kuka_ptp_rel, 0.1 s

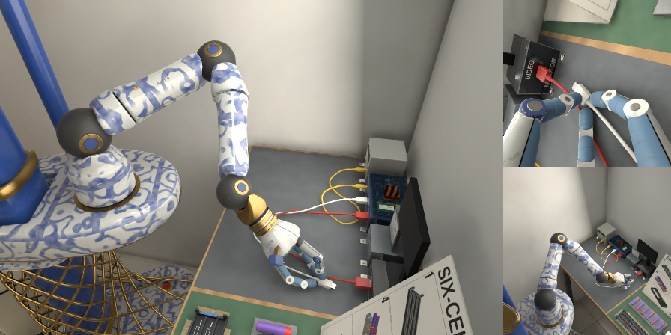R joints -29 71 -63 127 151 48 81, 538 -248 16, 63 -41 -66, -55 36 -75, 13, tips 0 -16 146, 13 6 146, -13 6 146. Torso joints 501. Base. Camera 392 -667 651, 4 79 -62, 100 -8 -4

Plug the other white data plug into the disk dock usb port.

GRIP(16.4)
SET_middle({middle_x -0.4, middle_y 1.3, middle_z 0.0})
